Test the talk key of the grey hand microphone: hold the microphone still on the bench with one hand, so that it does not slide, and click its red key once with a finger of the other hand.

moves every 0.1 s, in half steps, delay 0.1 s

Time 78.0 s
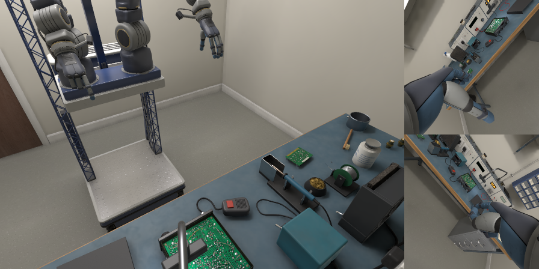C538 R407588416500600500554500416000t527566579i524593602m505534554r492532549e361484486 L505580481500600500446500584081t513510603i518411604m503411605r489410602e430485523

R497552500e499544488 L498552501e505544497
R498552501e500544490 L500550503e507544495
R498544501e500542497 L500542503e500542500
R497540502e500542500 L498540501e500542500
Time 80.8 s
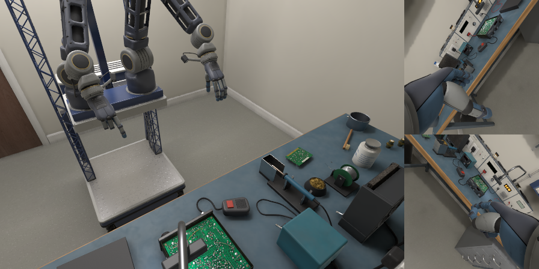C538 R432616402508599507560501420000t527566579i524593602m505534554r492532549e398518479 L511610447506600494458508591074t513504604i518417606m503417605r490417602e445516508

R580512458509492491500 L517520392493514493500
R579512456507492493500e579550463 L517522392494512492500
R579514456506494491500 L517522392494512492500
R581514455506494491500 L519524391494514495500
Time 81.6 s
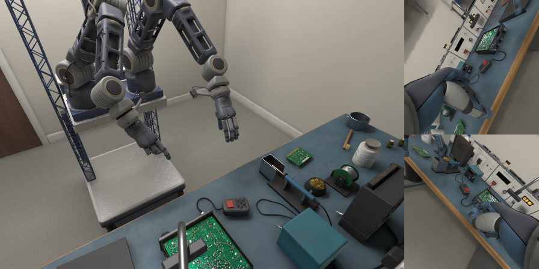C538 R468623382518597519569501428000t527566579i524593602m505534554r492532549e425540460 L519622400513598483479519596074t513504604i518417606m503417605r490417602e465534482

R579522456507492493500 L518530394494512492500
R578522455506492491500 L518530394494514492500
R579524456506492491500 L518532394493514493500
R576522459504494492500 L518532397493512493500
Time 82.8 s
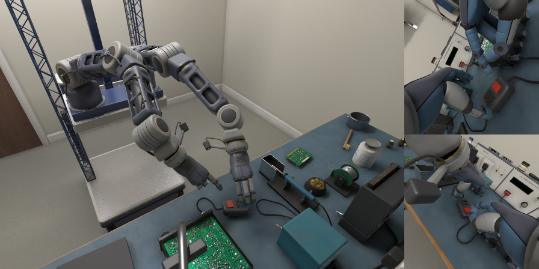C538 R501633364524593527575500434000t527566579i524593602m505534554r492532549e434571438 L527636356517595475493526596074t513504604i518417606m503417605r490417602e470576453

hold
hold
L498498501
R498496504 L500496503
L498496504
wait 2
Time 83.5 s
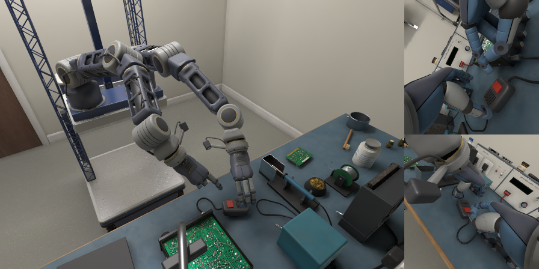C538 R501633365524593527575500434000t527566579i524593602m505534554r492532549e434571438 L527636356517595475493526596074t513504604i518417606m503417605r490417602e470575453

R498496501 L500506500501500502500
L503516498502498503500
L504528495
L504534495501498502500
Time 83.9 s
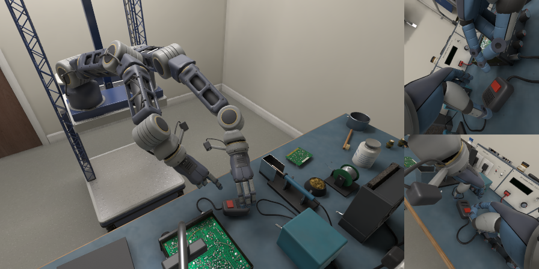C538 R501633365524593527575500434000t527566579i524593602m505534554r492532549e434571438 L528638356516596476492525596074t513504604i518417606m503417605r490417602e471578453

L502540499
L500540503
L498528501
L498516501
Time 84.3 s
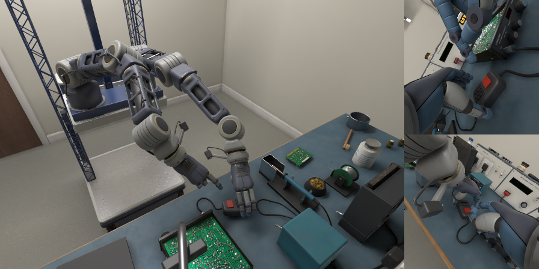C538 R501633365524593527575500434000t527566579i524593602m505534554r492532549e434571438 L528646355516596477491525597074t513504604i518417606m503417605r490417602e472585452

L498504501
hold
hold
R504502499 Lt500494500i500504500m500505500r500505500
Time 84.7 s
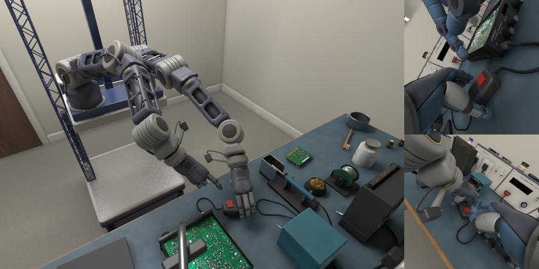C538 R501633365524593527575500434000t527566579i524593602m505534554r492532549e434571438 L528648355516596477491525596074t513504604i518417606m503417605r490417602e472586452

R509508496
R514516492499498498500 Lt500495500i500504500m500505500r500505500
R517520490 Lt500495500i500504500m500505500r500505500
R519524489500498497500 Lt500495500m500505500r500505500
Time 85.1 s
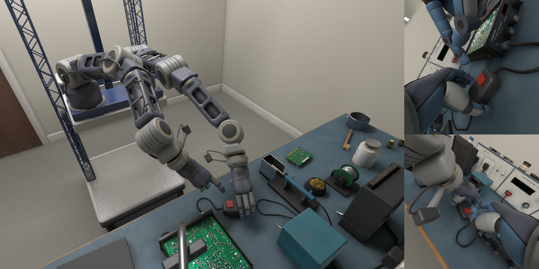C538 R503636363524593527575500434000t527566579i524593602m505534554r492532549e434574437 L528648355516596477491525597063t513498604i518422606m504422605r490422602e472586452

R517524490 Lt500495500i500504500m500505500r500505500
R513520494499498498500 Lt500495500i500504500m500505500r500505500
R508514497 Lt500495500m500505500r500505500
R503508498 L498498501t500501500i500504500m500505500r500505500
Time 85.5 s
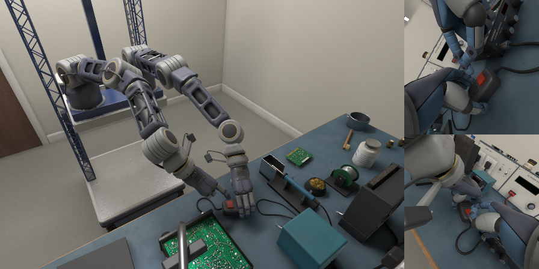C538 R507641361525593527576499435000t527566579i524593602m505534554r492532549e433583432 L528648355516596477491525597053t513493604i518427606m504429605r490429602e472586452

L498500501t500501500i500504500m499500500r500505500
Li500504500m500499500r500505500
R498498501 Li500504500r500505500
L498498504t500499500i500499500m500501500r500502500
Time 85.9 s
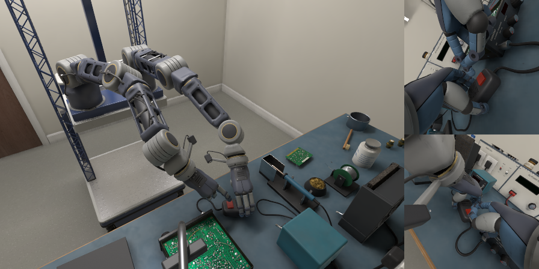C538 R507641361525593527576499435000t527566579i524593602m505534554r492532549e433584431 L528649354516596477491525597052t513495604i518431606m503428605r490435602e472587451

Lt500492500i500502500m500503500
Lt500485499i500506499m500504499
R500500503 Lt501481498i500510499m500505499r500503500
R501508502 Lm500505499
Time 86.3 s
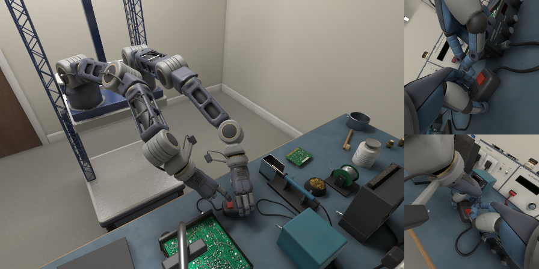C538 R507641360525593527576499435000t527566579i524593602m505534554r492532549e433584431 L528649355515596477491525597049t513492604i518431605m503430605r490434602e472586452

R504518502502500499500 Lt501482498i500511499m500507499r500504499
R503522500
R500522500 Lt500482498
R498516501
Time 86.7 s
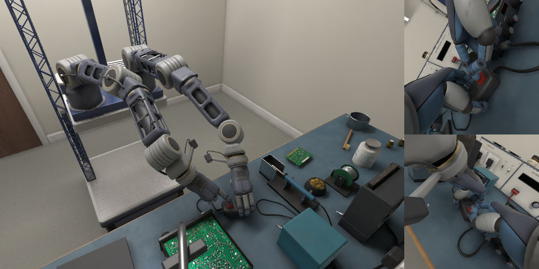C538 R508646360525593528576499435000t527566579i524593602m505534554r492532549e433587430 L528649355516596477491525597048t513492604i518432605m503430605r489435602e472586452

R498512504
R498510504
Ri498498501
hold
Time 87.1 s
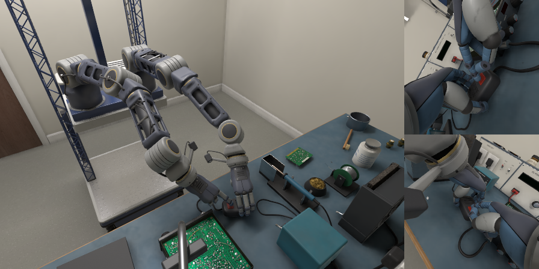C538 R508647360526593527576497435000t527566579i526594601m505534554r492532549e433588430 L528649355516596477491524597048t513492604i518432605m503430605r489435602e472587451

Ri497497501
R495504503
R495488503i496497501
R490468503i496496502
R471450504
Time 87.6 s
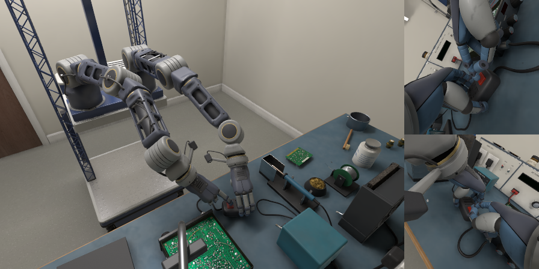C538 R508644360526593528576498435000t527566579i523592602m505534554r492532549e433586430 L528649355516596477491524597048t513492604i518432605m503430605r489435602e472586451

R457444506i500500501e501440522
R467460506i502502499
hold
hold
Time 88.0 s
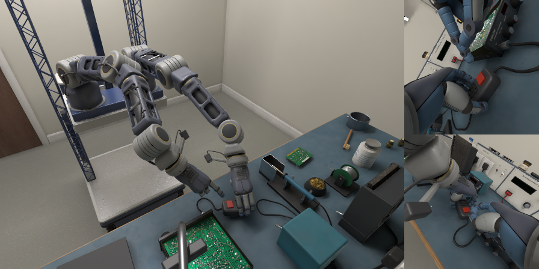C538 R502637361525593528576499435000t527566579i523592603m505534554r492532549e433577433 L528649355515596477491525597048t513492604i518432605m503430605r489435602e472586452

hold
hold
hold
R497498500
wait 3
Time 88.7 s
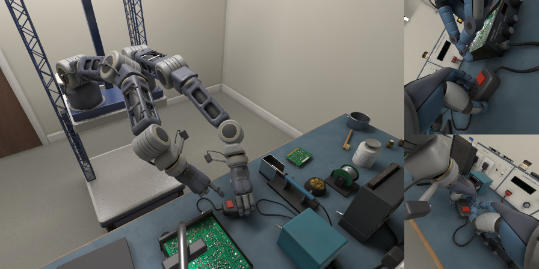C538 R502637361525593528576499435000t527566579i524592602m505534554r492532549e433577433 L528649355516596477491525597048t513492604i518432605m503430605r489435602e472586452

R495492503 Lt500491500i499505500m500503500r501501500
R490486507 Lt499500500i500501500m500501500r500501500
R485480513 Lt500502500i500498500m500498500r500498500
R482476515 L498496501t500504500i500496500m500496500r500496500
R477468519 L500486503t500509500i500488500m500489500r500487500
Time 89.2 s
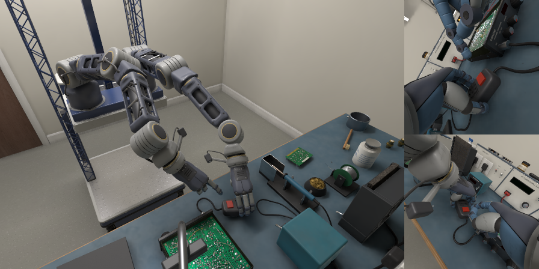C538 R500635362525593528576499435000t527566579i524592602m505534554r492532549e433574435 L528649355515596477491525597051t513494604i518431606m503430605r489435602e472586452

R472466522 L498472504t500514499i500483499m500485500r500483500
R467466526 L496454505t500510500i500488500m500489500
R468466528 L496438508r500491500
R468468528 L492430523e481432511
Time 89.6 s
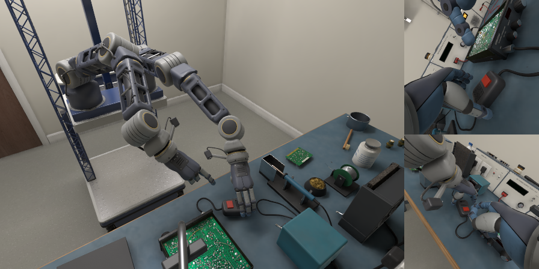C538 R494628367525593528576499435000t527566579i524592602m505534554r492532549e431561442 L528642355515596477491525596080t513507604i518414605m503415606r489418602e471580452

R465470527 L484430540
R464474528e492464527 L476436556
R462476527e491466526 L472448571
R467482526e491470521 L469460574
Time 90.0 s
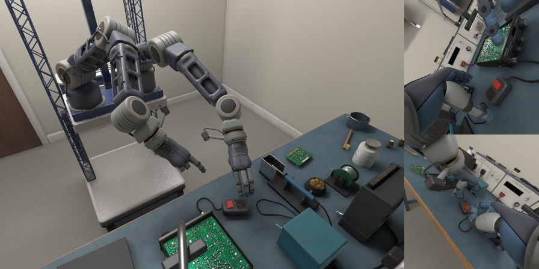C538 R487622372525593528576499435000t527566579i524592602m505534554r492532549e429552448 L525628364516596477491525596080t513507604i518414605m503415605r489414602e467558460

R472484522 L470472568
R478490518 L476484553
R484492512 L483488539
R490496507 L491494521
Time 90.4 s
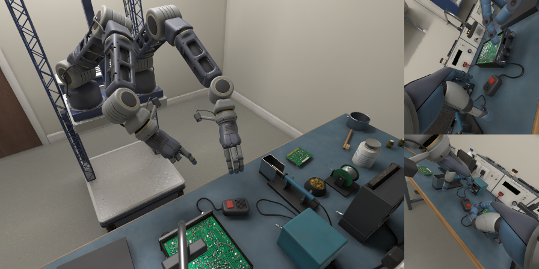C538 R482619376525593528576499435000t527566579i524592602m505534554r492532549e427548450 L520623376516596476491525596080t513507604i518414605m503415605r489414602e467547468

hold
hold
hold
hold
hold
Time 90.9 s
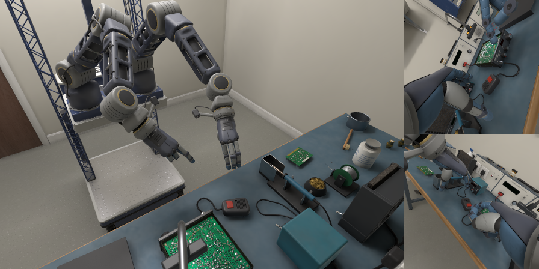C538 R481619377525593528576499435000t527566579i524592602m505534554r492532549e427547451 L519623378516596477491525597080t513507604i518414605m503415605r489414602e466545470

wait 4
R498498501500498500500
hold
R498498501500500500500
hold
hold
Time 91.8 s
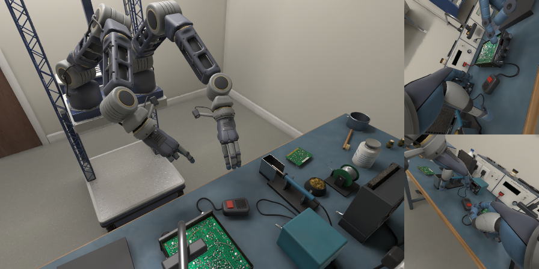C538 R481619377525593528576499435000t527566579i524592602m505534554r492532549e427547451 L519623378516596477491525597080t513507604i518414605m503415605r489414602e466545470

hold
hold
hold
hold
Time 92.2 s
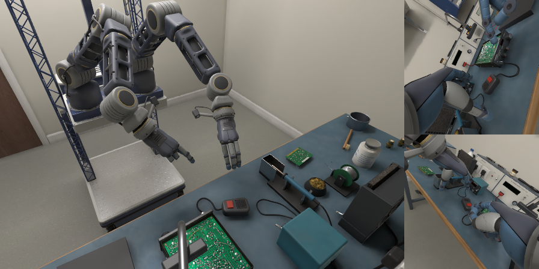C538 R481619377525593528576499435000t527566579i524592602m505534554r492532549e427547451 L519623378516596477491525597080t513507604i518414605m503415605r489414602e466545470

done
